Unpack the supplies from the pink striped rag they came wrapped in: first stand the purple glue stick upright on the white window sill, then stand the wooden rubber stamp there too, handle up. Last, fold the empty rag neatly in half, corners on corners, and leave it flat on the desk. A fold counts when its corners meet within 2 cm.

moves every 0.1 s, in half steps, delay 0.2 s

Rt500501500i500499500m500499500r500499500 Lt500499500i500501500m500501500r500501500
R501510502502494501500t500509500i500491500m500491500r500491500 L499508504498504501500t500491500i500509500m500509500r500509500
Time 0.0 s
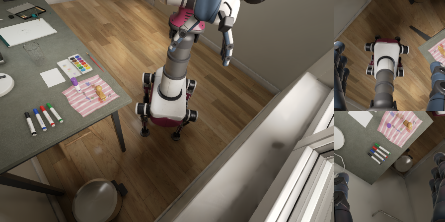C556 R405549374500600500600500493126t500425645i523574647m500574647r477574647e483486384 L533559341500600500400500507126t500576645i523426647m500426647r477426647e607493370

R503524503504486501500t500512500i500488500m500488500r500488500 L495522509496510505500t500488500i500512500m500512500r500512500
R503540505507476504500t500511499i500489499m500489499r500489499 L492536514493518508500t500489500i500511500m500511500r500511500
R504554507509468505500t500508499i500490499m500490499r500490499 L491548518490524512500t500491500i500511500m500511500r500511500
R506560508509464505500t500507500i500489500m500489500r500489500 L490554520488526513500t500493500i500511500m500511500r500511500
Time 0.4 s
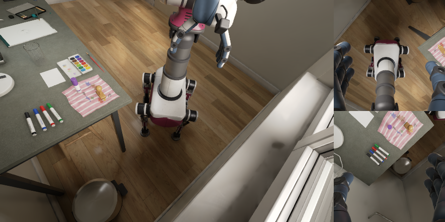C556 R405554375498600503600501504109t500436645i523562647m500562647r477562647e484487382 L532564343497600497401497514109t500565645i523438647m500438647r477438647e609494369

R506560508511464505500t500506500i500488500m500488500r500488500 L489556522487528515500t500494500i500511500m500511500r500511500
R506560508511464505500t500507500i500488500m500488500r500488500 L489558524487528515500t500494500i500511500m500511500r500511500
R506560508512464503500t500507500i500488500m500488500r500488500 L489558522487528515500t500493499i500511500m500511500r500511500
R505560510512462503500t500508499i500488500m500488500r500488500 L489558522488528513500t500492499i500511500m500511500r500511500
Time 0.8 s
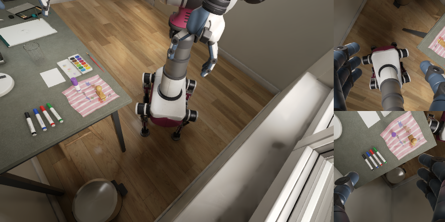C556 R406566377494599509596503527091t500442645i523550647m500550647r477550647e486490380 L530574347486599491406490532091t500558646i523449647m500449647r477449647e613497368

R505560510509462505500t500509499i500495500m500495500r500495500 L489556522488526513500t500491500i500504500m500504500r500504500
R507558511509464505500t500510500i500495500m500495500r500495500 L489556522489526516500t500490500i500505500m500505500r500505500
R507558511511464505500t500511500 L489556522489528516500t500490500
R507560511511464505500t500511500 L489558522488528513500t500501500i500501500m500501500r500501500
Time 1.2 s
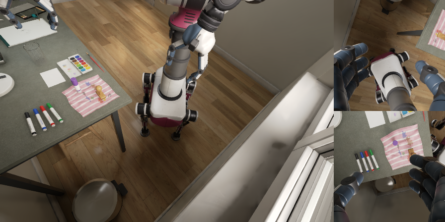C556 R407579379488598514585503553071t500450645i523539647m500539647r477539647e488493378 L527587351474596486416485552073t500550645i523459647m500459647r477459647e616502365

R507560511509464505500t500503500i500497500m500497500r500497500 L489558522488528513500t500494499i500505499m500505499r500505499
R509558511508464509500t500510499i500493499m500493499r500493499 L489558522487528515500t500496500i500501500m500501500r500501500
R511556512506466514500t500502500i500499500m500499500r500499500 L489556522487528515500t500496500
R513556512505468518500t500510499i500496500m500496500r500496500 L489556522490528514500t500496500i500501500m500501500r500501500
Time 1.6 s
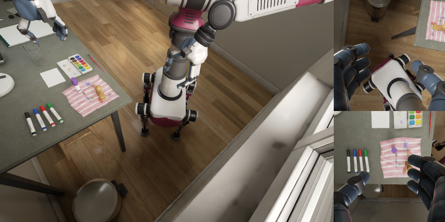C556 R408592381480597517567500574059t500459645i523536647m500536647r477536647e489496376 L525599356461591484430482570063t500544645i523463646m500463646r477463646e618509362

R513556514504468520500t500499500i500503500m500503500r500503500e501494504 L489558522490528514500t500498500i500499500m500499500r500499500
R511556514504468520500t500499500i500503500m500503500e481482509 L489558522487526515500
R510556515504468520500r500503500e445468515 L489556522487526515500
R511556518504468520500e384452533 L490558520487528515500
